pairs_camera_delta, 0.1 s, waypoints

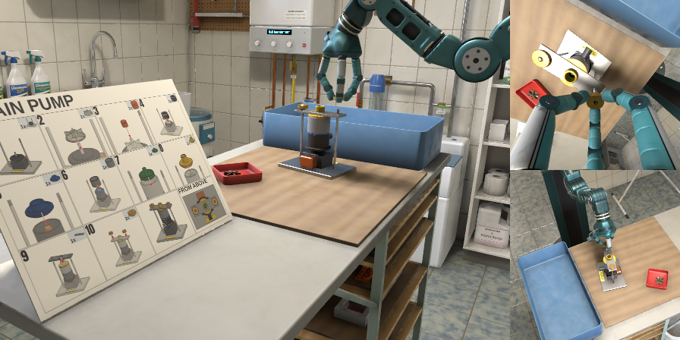R 206 -183 1193, -2 96 29, 80 19 -58, 23, tips 0 -19 152, 18 10 152, -17 10 152. Base. Camera 371, 2 -96 -29

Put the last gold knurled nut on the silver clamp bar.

position x=+0 y=+4 z=+1 rotation rx=+0.0 ry=+0.3 rz=+0.1 grip=-14 thumb thumb_x=+0 thumb_y=+10 thumb_z=-4 index index_x=-14 index_y=-8 index_z=-7 middle middle_x=+13 middle_y=-7 middle_z=-6 | base forward=+0 left=+0 turn_left=+0.0
